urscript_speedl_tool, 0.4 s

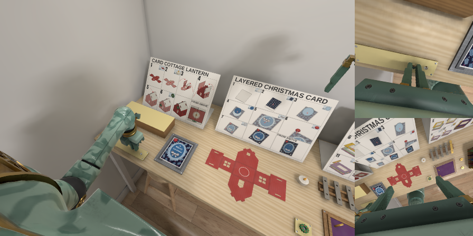R 462 241 315, 0 100 0, 79 0 -62, 110. L -204 626 411, 0 100 0, 87 0 -48, 10. Base. Head 29 46. Camera 659, 0 72 70, 100 0 0

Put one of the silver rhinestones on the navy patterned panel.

speedl(in_tool([0.000, 0.000, 0.000, 0.00, 0.00, 0.00]), a=5) # right
rq_move(0) # right
speedl(in_tool([0.048, 0.175, -0.044, 0.00, 0.00, 0.00]), a=5) # left
rq_move(237) # left
set_base([0.000, 0.000, 0.000])
set_head([0.00, 0.00])
